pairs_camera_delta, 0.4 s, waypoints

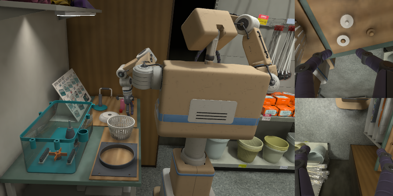R 366 -224 1290, -7 93 36, -100 -5 -7, 126, tips 0 -74 146, 0 74 147. L -112 114 1429, 11 94 32, 20 -33 92, 46, tips 0 31 146, 0 -31 147. Base. Camera 711, 7 -93 -37

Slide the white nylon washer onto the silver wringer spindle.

R: position x=+0 y=+0 z=+0 | L: position x=-4 y=+47 z=+16 rotation rx=+0.8 ry=+1.0 rz=+0.6 grip=-1 thumb thumb_x=+0 thumb_y=+0 thumb_z=+0 index index_x=+0 index_y=-1 index_z=+0 | base forward=+0 left=+0 turn_left=+0.0
